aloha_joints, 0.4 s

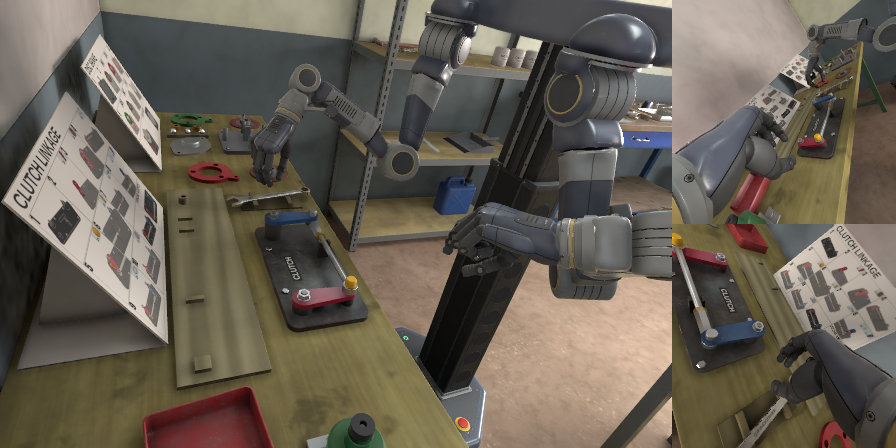R joints -29 27 46 100 11 -97 -50, 497 -162 99, -1 2 -100, 80 60 1, 28, tips 15 25 124, 24 68 125, 6 68 125, -10 40 66, -21 39 59. L joints 87 29 -35 102 94 -111 -60, 352 331 209, 26 -39 -88, -50 73 -47, 13, tips 15 -27 124, 16 -66 125, 6 -43 74, -10 -40 66, -21 -39 60. Torso joints 659. Base. Camera 741 694 527, -38 -77 -51, -92 36 15
[1.510, 0.514, -0.606, 1.778, 1.632, -1.941, -1.047, 0.13, 0.015, -0.027, 0.124, 0.016, -0.066, 0.125, 0.006, -0.043, 0.074, -0.010, -0.040, 0.066, -0.021, -0.039, 0.060, -0.508, 0.478, 0.801, 1.744, 0.192, -1.691, -0.875, 0.29, 0.015, 0.025, 0.124, 0.024, 0.068, 0.125, 0.006, 0.068, 0.125, -0.010, 0.040, 0.066, -0.021, 0.039, 0.059, 0.659, 0.000, 0.000, 0.000]

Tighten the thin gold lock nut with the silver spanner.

[1.510, 0.513, -0.606, 1.778, 1.632, -1.941, -1.047, 0.13, 0.015, -0.027, 0.124, 0.015, -0.067, 0.125, 0.006, -0.044, 0.074, -0.010, -0.040, 0.065, -0.021, -0.039, 0.059, -0.312, 0.555, 0.758, 1.624, 0.297, -1.878, -1.210, 0.31, 0.015, 0.024, 0.124, 0.024, 0.069, 0.125, 0.006, 0.069, 0.125, -0.010, 0.040, 0.067, -0.021, 0.039, 0.059, 0.659, 0.000, 0.000, 0.000]
